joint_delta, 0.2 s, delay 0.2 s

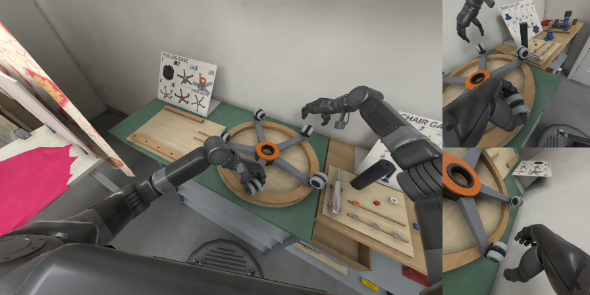R joints 71 36 -63 48 86 -52 -66, 687 -322 174, 34 -24 -91, 50 86 -3, 69, tips 15 5 124, 21 88 125, 4 88 125, -12 89 122, -28 90 109. L joints 33 19 -51 107 56 -71 18, 341 -68 114, -36 -27 -89, -63 77 3, 39, tips 18 -19 124, 22 -74 125, 4 -73 125, -12 -73 121, -27 -70 110. Torso joints 348. Base. Head 9 50. Camera 73 11 654, 62 10 -78, 16 -99 0

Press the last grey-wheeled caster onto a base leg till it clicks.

R500498500497501500498499t500499500i500500500m500500500r500501500l500500500 L496501498492500505494501t500501500i500499500m500499500r500499500l500499500 B500500500
